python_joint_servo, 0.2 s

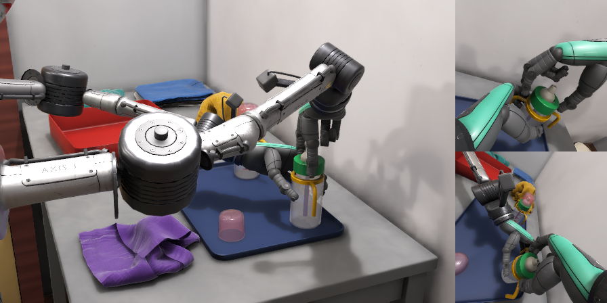R joints 104 10 -65 37 95 -76 -43, 710 -32 126, -1 1 -100, 38 93 0, 61, tips 15 8 124, 23 85 125, 6 85 125, -10 40 66, -21 39 60. L joints 91 32 -87 81 45 -16 109, 712 -33 70, 16 -89 -44, -98 -18 0, 50, tips 15 -13 124, 21 -76 125, 4 -78 125, -12 -76 121, -27 -74 110. Torso joints 133. Base. Camera 217 -855 530, 35 86 -38, 93 -38 1
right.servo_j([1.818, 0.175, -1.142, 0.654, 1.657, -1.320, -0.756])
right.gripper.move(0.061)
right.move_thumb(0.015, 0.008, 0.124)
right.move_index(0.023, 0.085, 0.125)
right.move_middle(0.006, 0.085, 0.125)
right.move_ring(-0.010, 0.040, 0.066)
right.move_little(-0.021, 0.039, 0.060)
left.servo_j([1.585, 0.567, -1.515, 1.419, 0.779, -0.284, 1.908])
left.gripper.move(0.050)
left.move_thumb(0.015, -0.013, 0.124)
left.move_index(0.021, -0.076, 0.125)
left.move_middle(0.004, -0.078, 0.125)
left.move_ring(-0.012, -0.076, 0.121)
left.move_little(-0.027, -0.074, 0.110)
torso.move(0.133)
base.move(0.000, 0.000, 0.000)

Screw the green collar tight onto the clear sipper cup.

right.servo_j([1.817, 0.180, -1.146, 0.663, 1.650, -1.314, -0.755])
right.gripper.move(0.062)
right.move_ring(-0.010, 0.040, 0.065)
right.move_little(-0.021, 0.039, 0.059)
left.servo_j([1.586, 0.566, -1.519, 1.417, 0.784, -0.282, 1.906])
left.gripper.move(0.035)
left.move_thumb(0.016, -0.043, 0.118)
left.move_index(0.020, -0.061, 0.123)
left.move_middle(0.004, -0.068, 0.123)
left.move_ring(-0.012, -0.072, 0.121)
left.move_little(-0.027, -0.074, 0.109)
